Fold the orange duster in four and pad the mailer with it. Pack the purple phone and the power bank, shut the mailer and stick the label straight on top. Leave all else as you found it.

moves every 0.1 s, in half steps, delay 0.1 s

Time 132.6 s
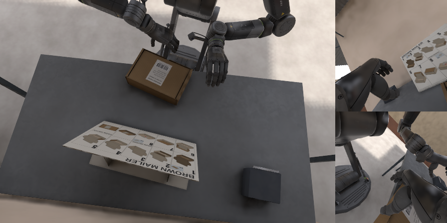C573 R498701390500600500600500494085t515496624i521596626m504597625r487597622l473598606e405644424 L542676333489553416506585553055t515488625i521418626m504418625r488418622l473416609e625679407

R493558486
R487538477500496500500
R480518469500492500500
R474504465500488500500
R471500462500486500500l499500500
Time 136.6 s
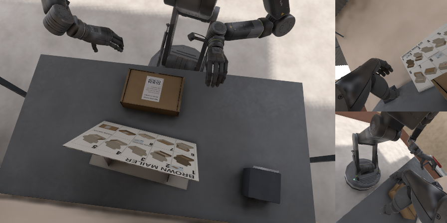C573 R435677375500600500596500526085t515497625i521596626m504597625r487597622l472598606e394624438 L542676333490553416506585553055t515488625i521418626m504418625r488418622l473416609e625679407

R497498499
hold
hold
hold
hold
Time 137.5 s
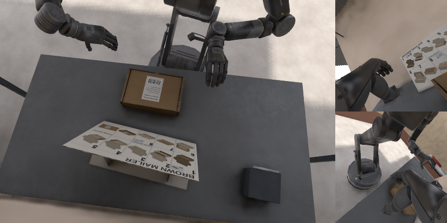C573 R434677375500600500596500526085t515497625i521596626m504597625r487597622l472598606e394624438 L542677333490553416506585553055t515488625i521418626m504418625r488418622l473416609e625679407

done
